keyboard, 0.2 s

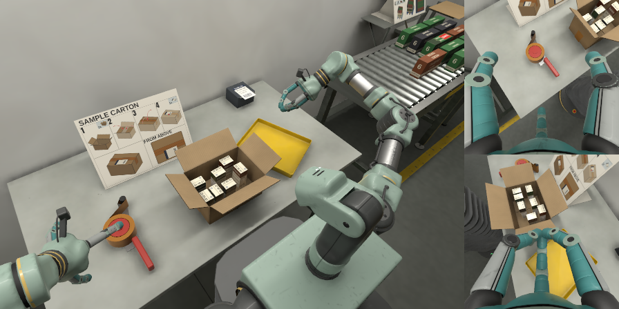R 231 668 849, -72 65 -24, 4 38 92, 0, tips 0 -7 147, 7 4 147, -6 4 148. L -304 671 304, -2 76 64, 85 -33 41, 142, tips 0 82 147, 71 -41 147, -71 -41 147. Base. Camera 1015, 4 74 67, 100 -6 0

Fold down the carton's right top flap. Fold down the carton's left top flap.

R> d3 f1 w2 thumb 0 -1 0 L> d3 r1 w2 B 0 1 0.0
